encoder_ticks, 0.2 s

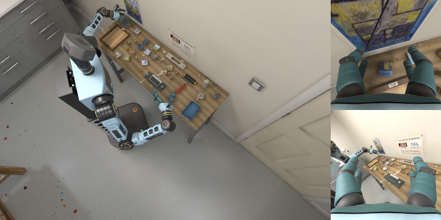R joints -1 28 17 115 113 -84 52, 417 -181 1143, 20 98 -7, 90 -21 -38, 112, tips 19 -66 131, 19 66 131, -19 66 131, -19 -66 131. L joints -27 40 51 76 83 -51 39, 358 698 930, 77 14 -63, 18 -98 0, 92, tips 19 56 134, 19 -52 135, -19 -52 135, -19 52 135. Torso joints 784. Base. Camera 315 -691 2324, 6 32 -95, 94 -33 -5
2039,2366,2239,3353,3335,1094,2637,112,19,-66,131,19,66,131,-19,66,131,-19,-66,131,1739,2507,2631,2909,2996,1466,2493,92,19,56,134,19,-52,135,-19,-52,135,-19,52,135,784,0,0,2048

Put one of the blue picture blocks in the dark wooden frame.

2039,2366,2239,3353,3335,1093,2637,112,19,-66,131,19,66,131,-19,66,131,-19,-66,131,1760,2499,2612,2877,3000,1479,2460,102,19,62,132,19,-61,132,-19,-61,132,-19,61,132,785,0,0,2048
